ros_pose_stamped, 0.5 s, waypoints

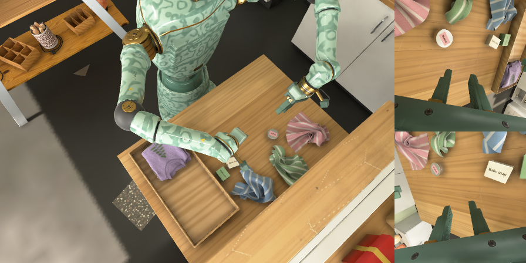R 604 -149 173, -4 52 -85, 13 -84 -53, 30. L 609 78 167, -4 -52 -85, -13 -84 52, 30. Base. Camera 723 -429 1011, -28 20 -94, 61 79 -1
right_pose: {position: {x: 0.6038, y: -0.1486, z: 0.1727}, orientation: {x: -0.959, y: -0.070, z: 0.001, w: 0.274}}
right_gripper: {position: 0.0305}
left_pose: {position: {x: 0.6088, y: 0.0783, z: 0.1675}, orientation: {x: 0.960, y: -0.069, z: -0.003, w: 0.272}}
left_gripper: {position: 0.0303}
base: {forward: 0.0000, left: 0.0000, turn_left: 0.000}

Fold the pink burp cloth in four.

right_pose: {position: {x: 0.6041, y: -0.1493, z: 0.1731}, orientation: {x: -0.957, y: -0.074, z: 0.004, w: 0.279}}
left_pose: {position: {x: 0.6092, y: 0.0780, z: 0.1685}, orientation: {x: 0.961, y: -0.071, z: 0.002, w: 0.269}}
base: {forward: 0.0269, left: 0.0916, turn_left: 0.000}
